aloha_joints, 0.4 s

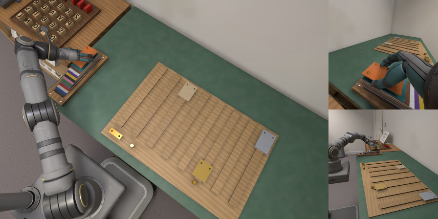R joints -52 69 19 38 107 -98 -16, 497 378 932, 67 -2 -74, 11 -99 12, 49, tips 13 8 105, 18 65 105, 4 73 105. Torso joints 512. Base. Camera 246 -186 1702, 30 17 -94, 58 -81 4
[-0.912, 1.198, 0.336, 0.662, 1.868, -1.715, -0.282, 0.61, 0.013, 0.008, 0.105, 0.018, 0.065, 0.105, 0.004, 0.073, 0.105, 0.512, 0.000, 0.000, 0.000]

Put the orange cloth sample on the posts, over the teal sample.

[-0.911, 1.215, 0.336, 0.663, 1.866, -1.707, -0.269, 0.42, 0.013, 0.015, 0.104, 0.018, 0.065, 0.105, 0.004, 0.068, 0.105, 0.512, 0.000, 0.000, 0.000]
